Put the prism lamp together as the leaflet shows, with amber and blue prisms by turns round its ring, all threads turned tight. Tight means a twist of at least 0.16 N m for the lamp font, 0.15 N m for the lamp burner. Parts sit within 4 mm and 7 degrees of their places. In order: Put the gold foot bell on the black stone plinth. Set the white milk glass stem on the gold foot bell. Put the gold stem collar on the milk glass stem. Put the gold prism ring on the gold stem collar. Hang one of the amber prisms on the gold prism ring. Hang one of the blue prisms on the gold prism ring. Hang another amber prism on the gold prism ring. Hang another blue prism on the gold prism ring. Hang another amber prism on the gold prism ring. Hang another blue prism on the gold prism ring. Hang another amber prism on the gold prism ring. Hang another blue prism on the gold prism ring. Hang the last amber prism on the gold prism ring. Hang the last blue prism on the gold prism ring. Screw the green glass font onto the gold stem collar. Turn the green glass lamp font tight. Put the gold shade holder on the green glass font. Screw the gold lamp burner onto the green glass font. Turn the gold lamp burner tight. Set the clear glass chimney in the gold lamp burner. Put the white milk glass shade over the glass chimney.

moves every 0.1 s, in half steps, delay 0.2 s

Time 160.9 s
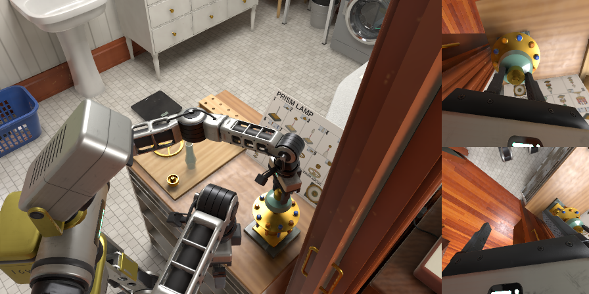C549 R501693335500600500495500600110e469650272 L547732402500600500438500579042e484689435

L500500500500376500500
L500500500500378500500
L500500502500378500500
L500500502500378500500
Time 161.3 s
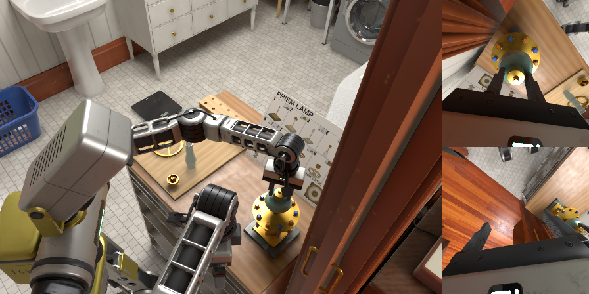C549 R501693335500600500495500600110e469650272 L547732402500600500400500501042e484689435

L498500500500378500500
L498500500500376500500
L500500500500376500500
L500500500500378500500
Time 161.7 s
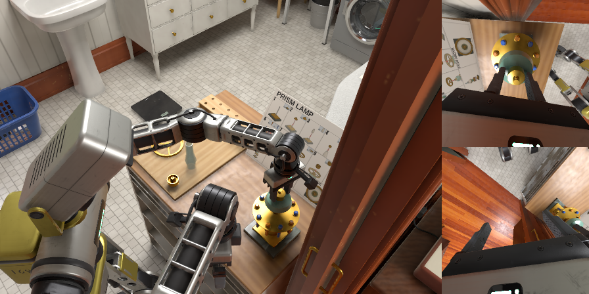C549 R501693335500600500495500600110e469650272 L546732402500600500429500430042e484690435

L500500498500378500500
L498500500500378500500
L500500500500378500500
L500500500500378500500
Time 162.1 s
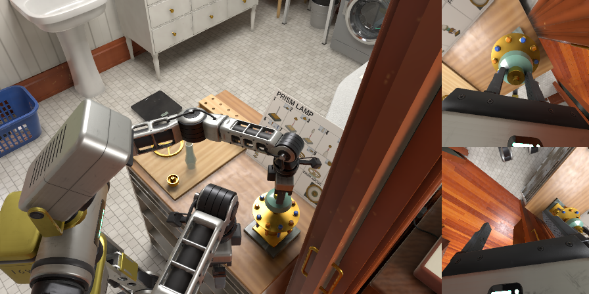C549 R501693335500600500495500600110e469650272 L546732402500600500522500402042e484690435

L500500498500378500500
L500500498500378500500
L500500498500376502500
L500500500500376502500
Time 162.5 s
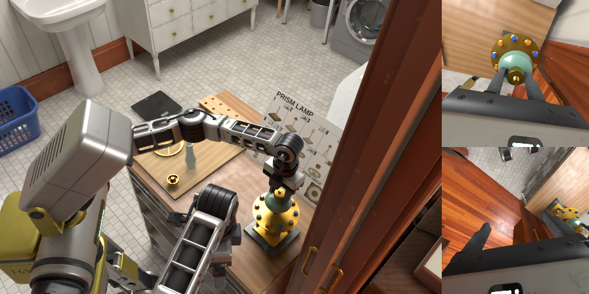C549 R501693335500600500495500600110e469650272 L546732402500600500584500446042e484690435

L500500500500378500500e500510500
L500500500500378500500
L500500500500386500480
L500500500500426500500
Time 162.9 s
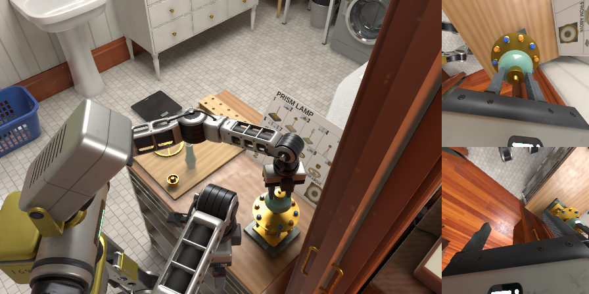C549 R501693335500600500495500600110e469650272 L546732402500600500590500543042e484692435

hold
L500500500500496500500
hold
hold
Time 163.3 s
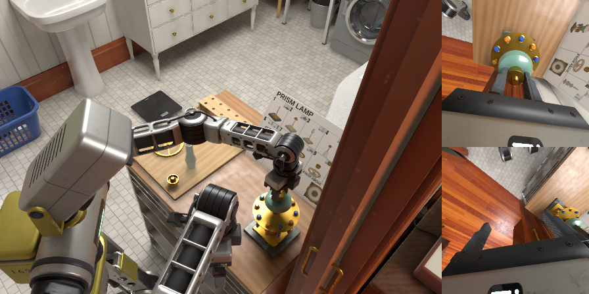C549 R501693335500600500495500600110e469650272 L546732402500600500572500569033e484692435

L500500500500550500500
L500500500500600500500
L500500500500622500500
L500500500500622500500
L500500500500622500500
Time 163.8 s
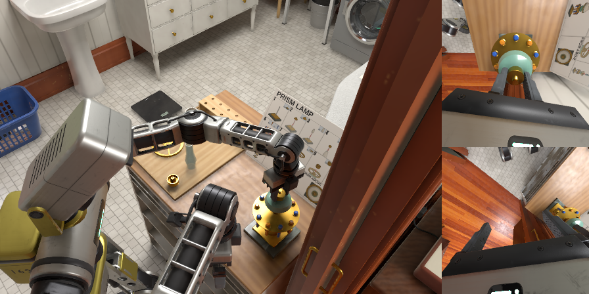C549 R501693335500600500495500600110e469650272 L546732402500600500598500519033e484691435

L500500500500622500500
L500500500500622500500
L500500500500622500500
L500500500500622500500
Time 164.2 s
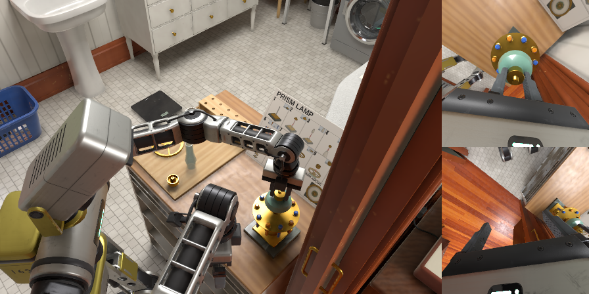C549 R501693335500600500495500600110e469650272 L546732402500600500576500436033e484691435

L500500502500622500500
L500500502500624500500
L500500502500624500500
L500500502500622500500
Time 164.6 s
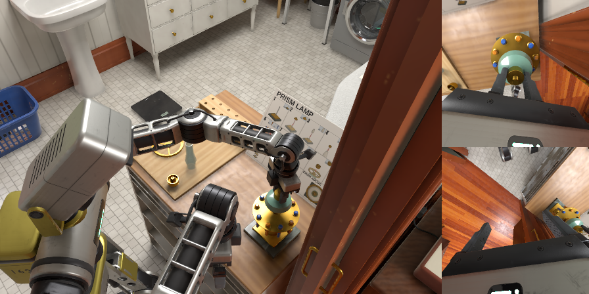C549 R501693335500600500495500600110e469650272 L546732402500600500497500400033e484690435

L500500502500622500500
L500500502500622500500
L500500502500622500500
L500500502500622500500
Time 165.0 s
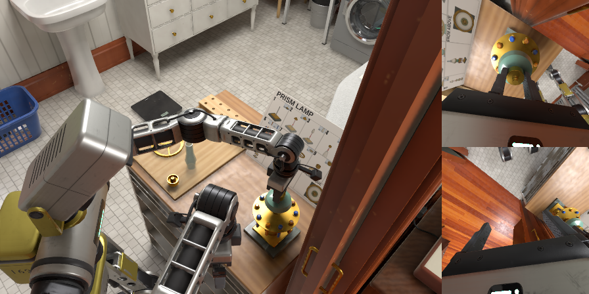C549 R501693335500600500495500600110e469650272 L546732402500600500420500440033e484690435

L502500500500622500500
L502500500500622500500
L502500500500624500500
L502500500500624500500
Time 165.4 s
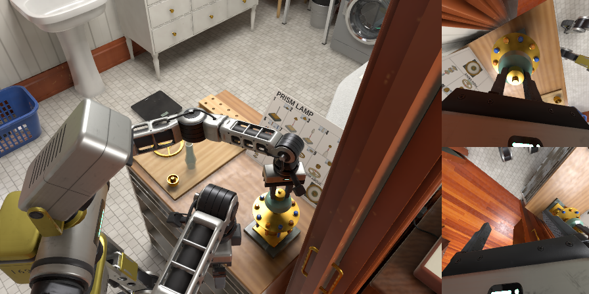C549 R501693335500600500495500600110e469650272 L546732402500600500401500513033e484690435

L502500500500622500500
L500500500500622500500
L500500500500622500500
L500500500500622500500
